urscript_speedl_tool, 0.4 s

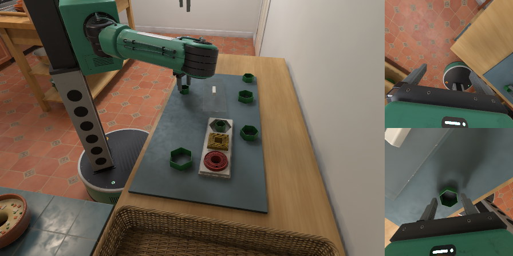R -41 597 1006, 0 100 0, -61 0 -79, 60. L -48 366 1557, 0 100 0, 39 0 -92, 110. Base. Camera 1448, 0 66 75, 100 0 0

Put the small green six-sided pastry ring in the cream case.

speedl(in_tool([0.001, -0.001, 0.011, 0.00, 0.00, 0.00]), a=5) # right
rq_move(116) # right
speedl(in_tool([0.000, 0.000, 0.000, 0.00, 0.00, 0.00]), a=5) # left
rq_move(0) # left
set_base([0.000, 0.000, 0.000])
